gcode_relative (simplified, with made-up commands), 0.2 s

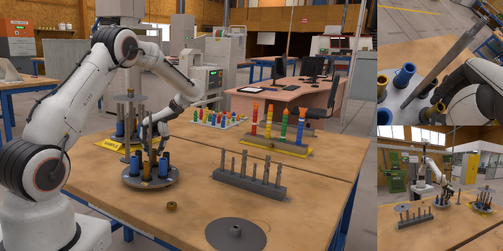R 642 -14 96, -1 2 -100, -9 100 2, 14, tips 21 47 176, 34 81 178, 9 82 177, -15 61 80, -31 59 73. Base. Camera -402 -498 539, 91 30 -28, 32 -95 3

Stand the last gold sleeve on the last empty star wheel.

G91 G1 X-0.1 Y-0.2 Z2.8 A0.0 B0.0 C0.0 S15.0
M100 (thumb) -0.1 -5.1 1.0
M100 (index) 0.9 3.0 0.9
M100 (middle) -0.2 3.1 0.9
